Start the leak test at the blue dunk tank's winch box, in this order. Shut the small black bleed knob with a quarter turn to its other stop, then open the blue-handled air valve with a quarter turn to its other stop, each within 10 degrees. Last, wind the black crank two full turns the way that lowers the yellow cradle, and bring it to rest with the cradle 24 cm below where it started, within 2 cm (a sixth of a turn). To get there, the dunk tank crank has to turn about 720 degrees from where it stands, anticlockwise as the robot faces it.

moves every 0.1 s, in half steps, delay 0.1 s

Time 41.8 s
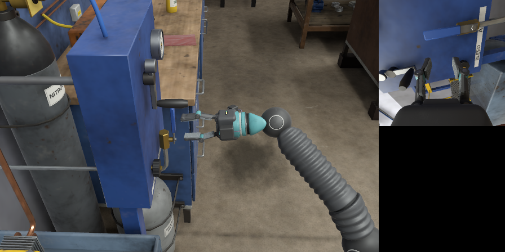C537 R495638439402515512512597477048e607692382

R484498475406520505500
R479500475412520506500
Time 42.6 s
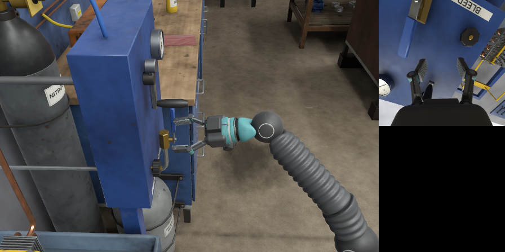C537 R489638431404522516495544410068e603692384

hold
hold
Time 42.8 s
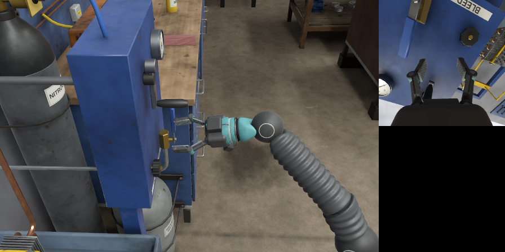C537 R489638431404522515495543410071e603692384

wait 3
R498500501
hold
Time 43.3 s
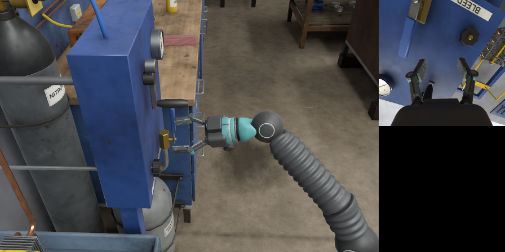C537 R489638431404522515495543410071e603692384

hold
hold
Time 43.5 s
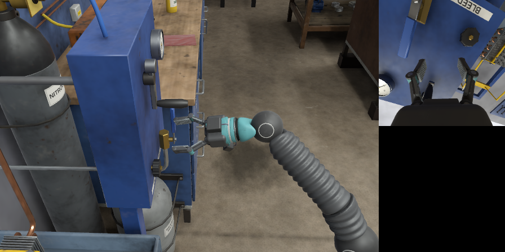C537 R488638431404522515495543410071e603692384

R500498500
R500488500e502488499
R500474500e502472499
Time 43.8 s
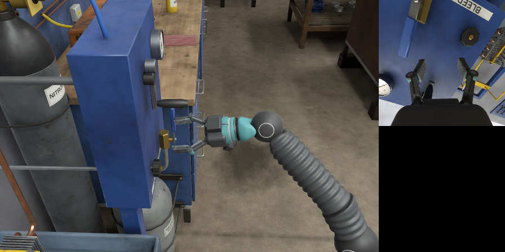C537 R488638431404522515495543410071e603692384

R500458500e498460501
R500448500e492458506
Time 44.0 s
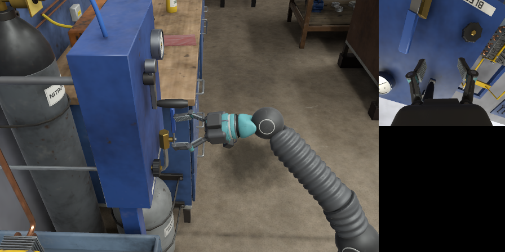C537 R489634431404522515495543410071e603690384

R500448500e494458505
R500452500e497458502
